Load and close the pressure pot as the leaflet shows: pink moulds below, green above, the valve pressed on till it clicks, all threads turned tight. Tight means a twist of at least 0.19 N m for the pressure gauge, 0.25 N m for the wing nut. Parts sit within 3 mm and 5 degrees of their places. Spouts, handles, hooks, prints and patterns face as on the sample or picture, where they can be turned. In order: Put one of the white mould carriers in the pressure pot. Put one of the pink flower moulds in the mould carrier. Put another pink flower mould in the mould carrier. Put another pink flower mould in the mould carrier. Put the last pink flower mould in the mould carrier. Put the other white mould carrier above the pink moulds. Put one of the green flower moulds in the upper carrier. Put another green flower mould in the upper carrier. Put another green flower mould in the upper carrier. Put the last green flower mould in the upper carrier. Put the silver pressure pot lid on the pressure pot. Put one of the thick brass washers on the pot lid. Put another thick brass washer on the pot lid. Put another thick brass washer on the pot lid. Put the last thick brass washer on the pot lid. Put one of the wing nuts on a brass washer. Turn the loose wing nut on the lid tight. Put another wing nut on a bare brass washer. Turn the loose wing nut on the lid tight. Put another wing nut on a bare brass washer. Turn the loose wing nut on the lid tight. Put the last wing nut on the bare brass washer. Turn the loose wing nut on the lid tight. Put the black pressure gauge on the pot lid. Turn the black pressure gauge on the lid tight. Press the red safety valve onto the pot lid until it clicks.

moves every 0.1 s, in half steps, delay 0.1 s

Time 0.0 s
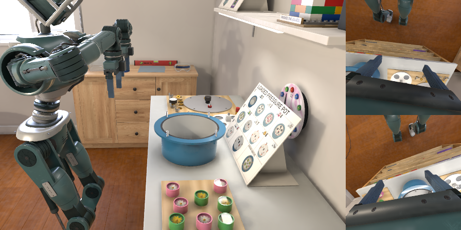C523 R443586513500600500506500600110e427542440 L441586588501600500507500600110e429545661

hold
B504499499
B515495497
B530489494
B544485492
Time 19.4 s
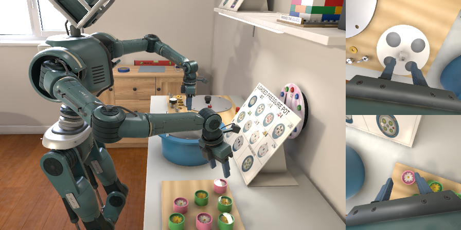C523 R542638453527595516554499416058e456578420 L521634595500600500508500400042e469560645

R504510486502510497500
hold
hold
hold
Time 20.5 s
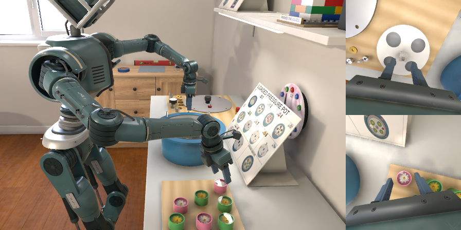C523 R543640451530594516548499412058e455579419 L521634595500600500508500400042e469560645

R497520501502502501500
R497534501
R500540500
R500536500
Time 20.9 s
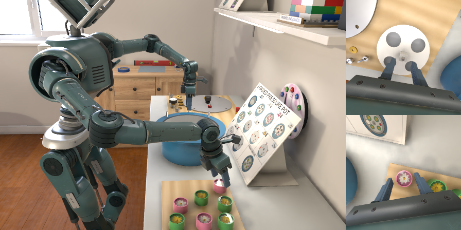C523 R542645451530594516547500412058e454581419 L521634595500600500508500400042e469560645

R500524500
R499512502
R500504500
hold
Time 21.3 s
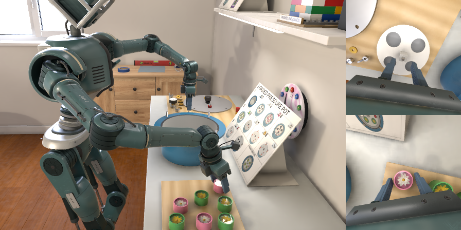C523 R542649451530594516547500412058e455583420 L521634595500600500508500400042e469560645

R500500500500500500485
hold
hold
hold
hold
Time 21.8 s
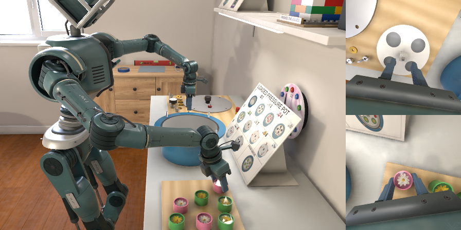C523 R542650451530594516547500412045e455583420 L521634595500600500508500400042e469560645

hold
R500486500500500500497
R500468504500500500497
R497440515500500500497
R495422530
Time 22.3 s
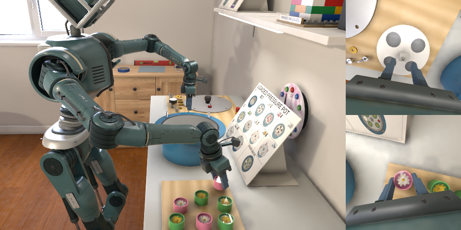C523 R542645451530594516548500412045e455582420 L521634595500600500508500400042e469560645

R492414552500494500500
R488420573500490500500
R486424584500488500500
R487426587500488500500
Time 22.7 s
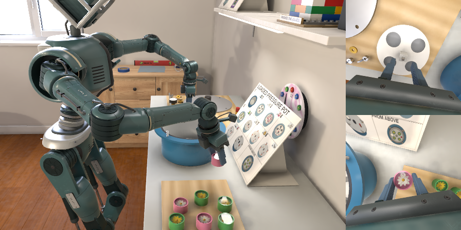C523 R540628464529594518552500414045e456576419 L521634595500600500508500400042e469560645

R486428591502490501500
R486434596502490501500
R484446602500488500500
R485464605500488500500
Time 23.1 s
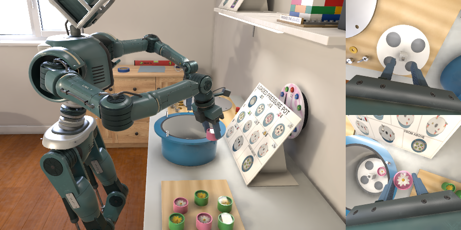C523 R536613483528594520558500419045e462571424 L521634595500600500508500400042e469560645

R484498602500488500500
R485530597500488500500e532510549
R485558593500488500500e528518549
R486572588500490500500e524530551
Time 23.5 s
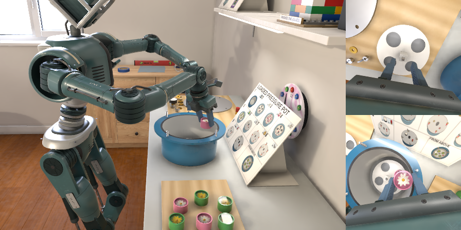C523 R533614504526594522565500424045e469570434 L521635595500600500508500400042e469560645

R485578586502490501500
R487576582503490499500
R487574575501490498500
R488568566500492500500
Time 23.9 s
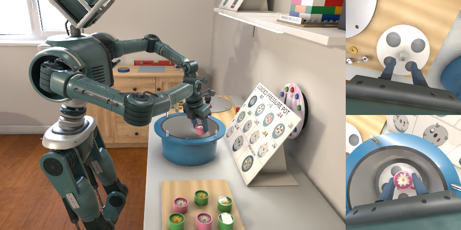C523 R530631522524594524571500429045e474577445 L521634595500600500508500400042e469560645

R493552543500496500500
R496534521
R498518503
R500506500
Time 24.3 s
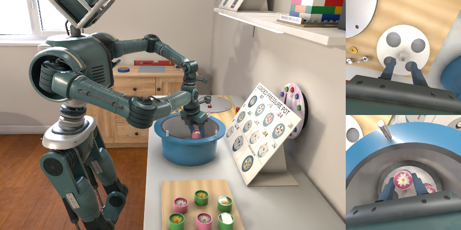C523 R528641530523594525572500431045e475583453 L521634595500600500508500400042e469560645

hold
hold
R500508500
R500520500500498500500
R500528500
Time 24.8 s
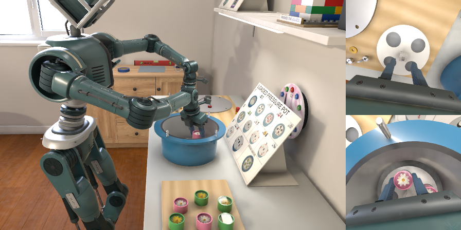C523 R528642530523594525572500431045e475584453 L521634595500600500508500400042e469560645

R500528500497498501500
R500524500
R500520500500500500513
R500512500
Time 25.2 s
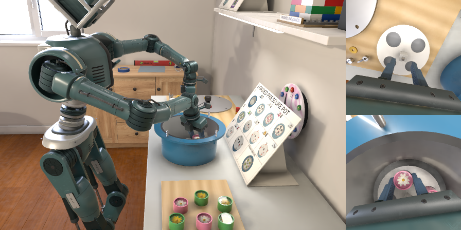C523 R528647530523594524573500432045e474586455 L521634595500600500508500400042e469560645

hold
hold
hold
hold
R499488497
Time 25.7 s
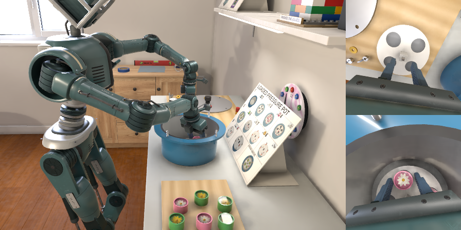C523 R528649530523594524573500432058e474587455 L521634595500600500508500400042e469560645

R499470494
R496446483500506500500
R495426468500512500500
R491420444500526500500
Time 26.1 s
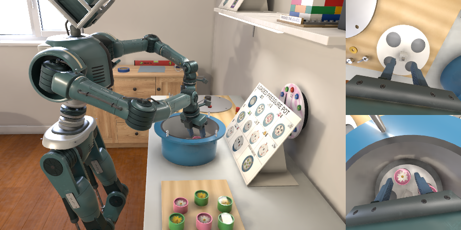C523 R528641528524594524571500430058e474584452 L521635595500600500508500400042e469560645

R485424424500538500500
R482432410500544500500
R482440403500544500500
R481452397500548500500
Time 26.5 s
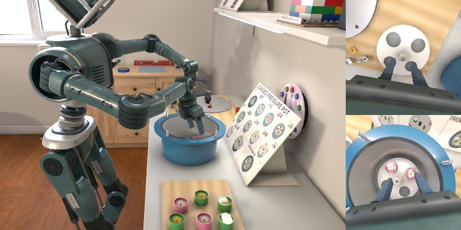C523 R525625511530594517550500413058e471577439 L521634595500600500508500400042e469560645

R480466392499552502500
R477480388499554502500
R477492385500554500500
R475504384500552500500e442488439
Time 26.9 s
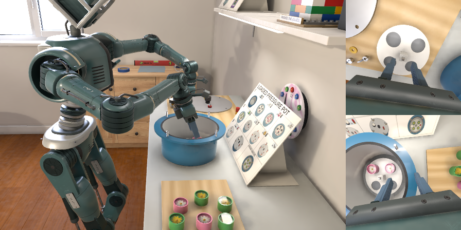C523 R521619488534594505514500401058e462573425 L521635595500600500508500400042e469560645

R476512387500550500500e440492445
R476522389500552500500
R475532391499552502500
R475540391497550501500
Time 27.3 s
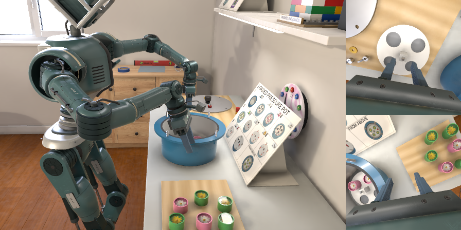C523 R516622464533594492476500403058e449572412 L521634595500600500508500400042e469560645

R476544394498550499500
R476548397500550500500
R475548398500548500500
R476546404500544500500
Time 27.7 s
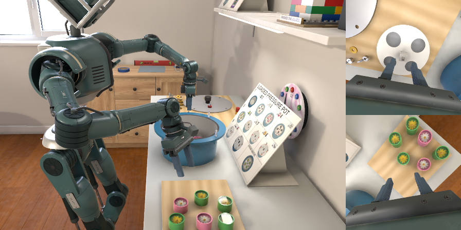C523 R511632441528594481443500418058e438574406 L521634595500600500508500400042e469560645

R479542415498538499500
R484530440500528500500
R491518463500518500500
R498508482
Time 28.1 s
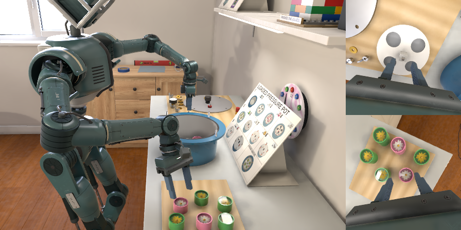C523 R507639426523594474424501435058e431575403 L521634595500600500508500400042e469560645

R499502494
hold
hold
R502510501e506496502
R502520501499502502500
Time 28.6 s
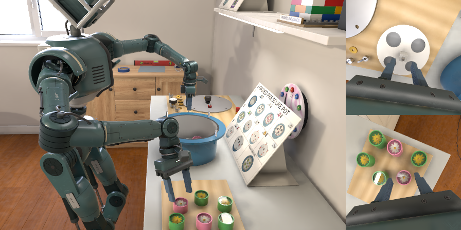C523 R507640424522594474423500436058e430575402 L521634595500600500508500400042e469560645

R502532501
R500540500
R500536500
R502526501
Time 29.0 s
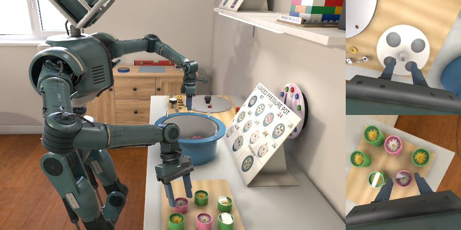C523 R507646424521594473422499437058e432577403 L521635595500600500508500400042e469560645

R500514500
hold
hold
R500498500500500500484
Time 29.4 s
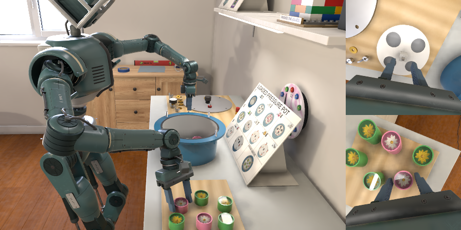C523 R507650424521594473422499437058e432578404 L521634595500600500508500400042e469560645

hold
hold
hold
hold
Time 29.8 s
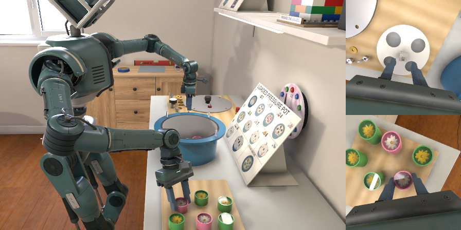C523 R507650424521594473422499437045e432578404 L521634595500600500508500400042e469560645

hold
R502488501
R501472506
R501448517
R502432534500494500500
R505436551499466502500
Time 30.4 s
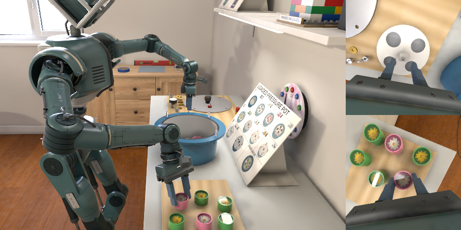C523 R508644426521594473422499437045e432577404 L521634595500600500508500400042e469560645

R507450566499432502500
R506456583500416500500
R507454600502412501500
R506452609502412501500e525486509
